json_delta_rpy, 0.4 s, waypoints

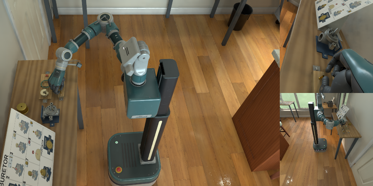R 469 -152 893, 6 14 -99, 42 90 16, 2, tips 17 34 106, 18 59 108, 6 44 74, -10 40 66, -21 39 59. Base. Camera 240 807 2193, -15 -57 -81, -99 12 9

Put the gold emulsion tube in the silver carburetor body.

{"arm": {"position": {"x": -1.2, "y": 0.8, "z": -7.1}, "thumb": {"thumb_x": 0.0, "thumb_y": 0.6, "thumb_z": 0.6}, "index": {"index_x": 0.2, "index_y": 0.0, "index_z": 0.7}, "middle": {"middle_x": 0.0, "middle_y": 0.2, "middle_z": 1.1}, "ring": {"ring_x": 0.0, "ring_y": 0.0, "ring_z": 0.9}, "little": {"little_x": 0.3, "little_y": 0.0, "little_z": 1.0}}, "base": {"forward": 0.0, "left": -0.2, "turn_left": 0.0}}
